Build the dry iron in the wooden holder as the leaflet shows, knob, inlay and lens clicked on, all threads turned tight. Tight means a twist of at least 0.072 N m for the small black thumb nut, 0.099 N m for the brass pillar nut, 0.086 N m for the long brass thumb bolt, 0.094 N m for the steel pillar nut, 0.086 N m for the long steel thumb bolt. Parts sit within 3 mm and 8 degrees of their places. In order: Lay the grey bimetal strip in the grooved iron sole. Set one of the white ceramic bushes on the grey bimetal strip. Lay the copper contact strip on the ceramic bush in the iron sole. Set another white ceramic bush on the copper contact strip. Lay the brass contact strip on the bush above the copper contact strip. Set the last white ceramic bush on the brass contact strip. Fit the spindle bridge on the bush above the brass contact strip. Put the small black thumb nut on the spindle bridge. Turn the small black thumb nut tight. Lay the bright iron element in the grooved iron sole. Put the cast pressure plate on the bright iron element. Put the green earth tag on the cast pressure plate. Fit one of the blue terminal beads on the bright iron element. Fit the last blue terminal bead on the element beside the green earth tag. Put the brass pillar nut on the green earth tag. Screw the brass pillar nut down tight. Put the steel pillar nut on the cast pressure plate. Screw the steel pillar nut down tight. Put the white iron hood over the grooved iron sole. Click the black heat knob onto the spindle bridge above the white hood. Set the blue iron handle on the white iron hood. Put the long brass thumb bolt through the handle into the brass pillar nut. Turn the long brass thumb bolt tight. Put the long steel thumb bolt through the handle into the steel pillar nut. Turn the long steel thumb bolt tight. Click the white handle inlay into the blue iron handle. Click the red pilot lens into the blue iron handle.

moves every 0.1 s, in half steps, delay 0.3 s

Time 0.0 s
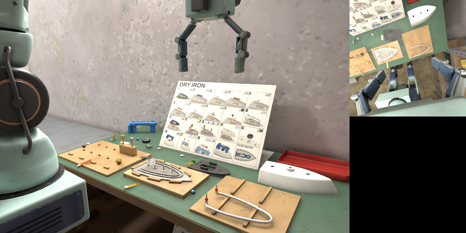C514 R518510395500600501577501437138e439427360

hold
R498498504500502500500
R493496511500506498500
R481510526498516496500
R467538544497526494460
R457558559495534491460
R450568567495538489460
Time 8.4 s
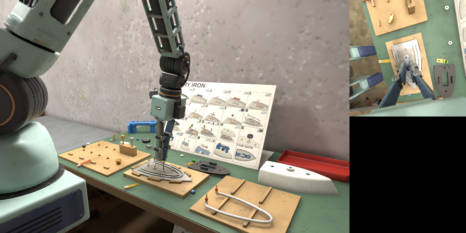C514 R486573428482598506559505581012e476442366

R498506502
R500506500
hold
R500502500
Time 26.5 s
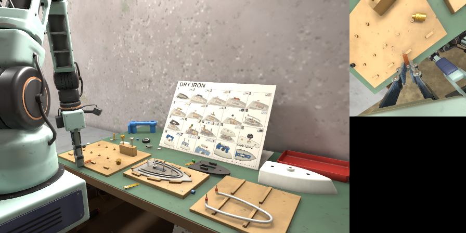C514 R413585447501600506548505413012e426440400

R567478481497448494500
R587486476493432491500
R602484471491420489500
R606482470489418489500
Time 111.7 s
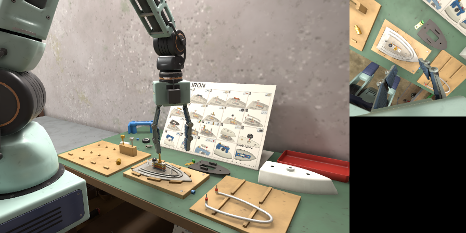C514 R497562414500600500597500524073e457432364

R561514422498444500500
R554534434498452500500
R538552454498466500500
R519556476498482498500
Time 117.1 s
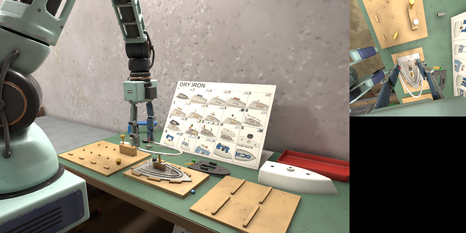C514 R471565439500600498560502580057e461436374

R500526498
R500512498
R500504500
hold
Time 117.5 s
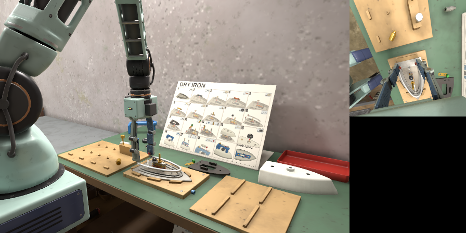C514 R471576439500600498560501580057e467441381

R500500500
hold
hold
hold
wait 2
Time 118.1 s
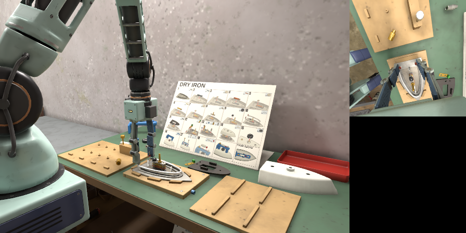C514 R471577439500600499560501580057e467441382

hold
R500502502
R500506502500502500500
R500506500
R500504498
R500504500
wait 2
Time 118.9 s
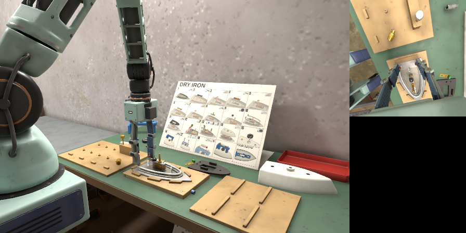C514 R470578439500600499561501579057e468442383

hold
R500502500
R500504500
R500504500
hold
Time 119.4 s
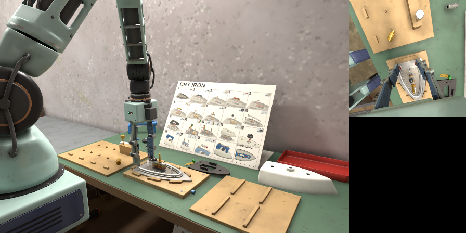C514 R470579439500600499561501580057e468442383

hold
R500502500498500500510
hold
hold
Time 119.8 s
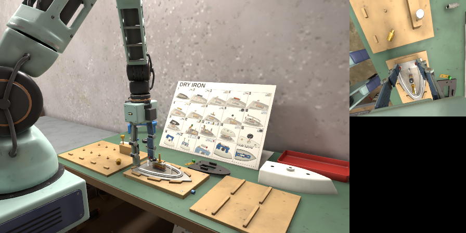C514 R471579439500600499561501580057e468442383

hold
hold
hold
R500482500
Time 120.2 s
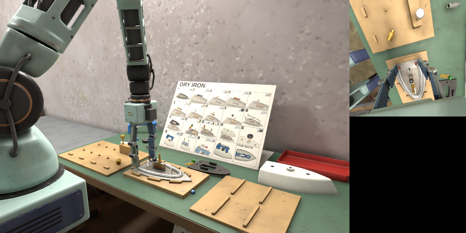C514 R471580439500600498561501580068e468443384

R500460500
R506438499
R518430498
R542440499502504502500
R568458500502506502500
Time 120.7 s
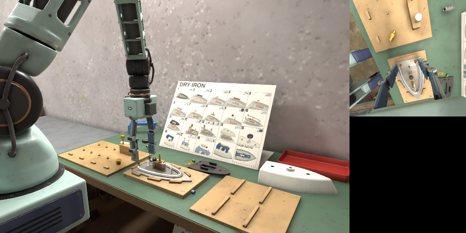C514 R471574439500600498561501580068e466441381

R593478499502506500500
R605494498502508500500e548522489
R607502498502508500500
R609504498502508500500
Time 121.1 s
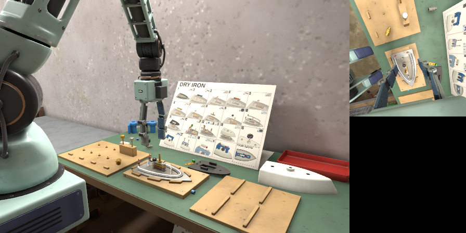C514 R482562439500600500563501578068e464437374

R607518500502508500500
R603536498502508500500
R587554498502508498500
R563564499
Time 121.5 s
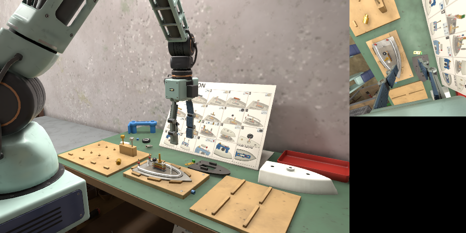C514 R506562439499600501567500574068e475442372

R534560500
R512546501500502498500
R502524502
hold
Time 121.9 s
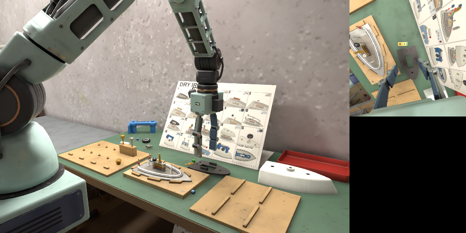C514 R522574439498600502570500571068e487453374

hold
hold
hold
hold
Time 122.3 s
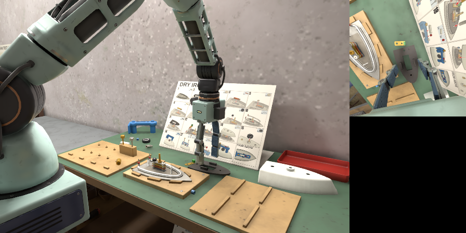C514 R523579439499600502571500570068e490457376

hold
R502516496495500493500
R505530494489500487500
R502528498491500491500
R500518498
hold
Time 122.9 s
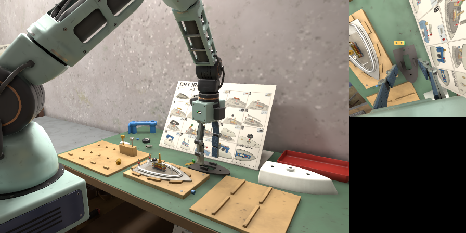C514 R524580438501600500571499570068e489456377

R500502500
R500500502500500500460
R500500500500500500460
R500500500500500500460
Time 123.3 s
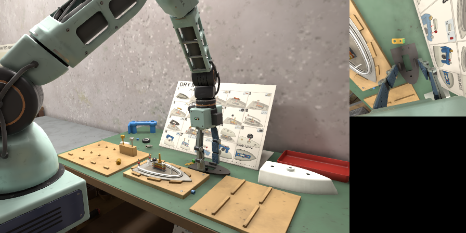C514 R524584438505600496571499570068e489458381

R500500500500500500460
R500500500500500500490
R500500500500500500490
R500500500500500500490
